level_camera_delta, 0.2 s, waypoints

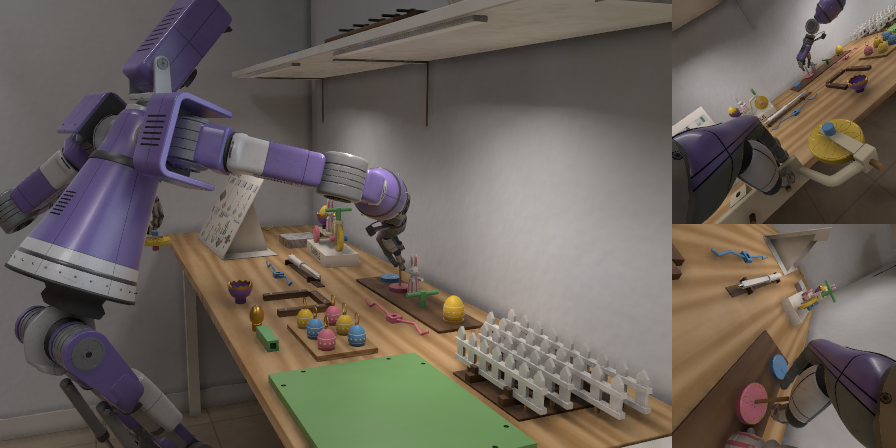R 164 396 1662, 39 91 15, -35 0 93, 13, tips 15 27 124, 15 67 126, 6 44 74, -10 40 66. L -547 327 1847, 16 99 -2, -98 15 -15, 2, tips 16 -39 124, 21 -58 127, 4 -55 125, -12 -52 121. Base. Camera 476, 0 17 99, 100 0 0

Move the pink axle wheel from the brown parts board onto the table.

R503508501500500500493t500505500i500495500m500500500r500500500 L500500500500500500498t499475488i499514495m501507496r500503499 B500500500
